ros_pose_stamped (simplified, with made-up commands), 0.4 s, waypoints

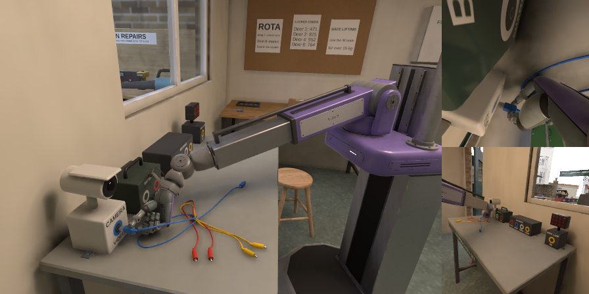R 883 282 52, 65 76 5, -7 12 -99, 0, tips 14 38 122, 17 61 122, 7 33 70, -8 29 63, -17 31 56. Base. Camera 733 864 514, -13 -92 -37, -99 13 3
pose: {position: {x: 0.8828, y: 0.2818, z: 0.0519}, orientation: {x: -0.631, y: 0.279, z: -0.205, w: 0.694}}
gripper: {position: 0.0000}
thumb: {thumb_x: 0.0142, thumb_y: 0.0379, thumb_z: 0.1223}
index: {index_x: 0.0170, index_y: 0.0611, index_z: 0.1222}
middle: {middle_x: 0.0066, middle_y: 0.0326, middle_z: 0.0698}
ring: {ring_x: -0.0078, ring_y: 0.0286, ring_z: 0.0631}
little: {little_x: -0.0173, little_y: 0.0309, little_z: 0.0561}
base: {forward: 0.0000, left: 0.0000, turn_left: 0.000}

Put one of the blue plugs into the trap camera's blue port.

pose: {position: {x: 0.8598, y: 0.2698, z: 0.0581}, orientation: {x: -0.675, y: 0.286, z: -0.203, w: 0.649}}
thumb: {thumb_x: 0.0174, thumb_y: 0.0570, thumb_z: 0.1143}
index: {index_x: 0.0189, index_y: 0.0443, index_z: 0.1172}
middle: {middle_x: 0.0067, middle_y: 0.0330, middle_z: 0.0692}
ring: {ring_x: -0.0081, ring_y: 0.0286, ring_z: 0.0622}
little: {little_x: -0.0165, little_y: 0.0310, little_z: 0.0569}
base: {forward: -0.0001, left: 0.0000, turn_left: 0.000}
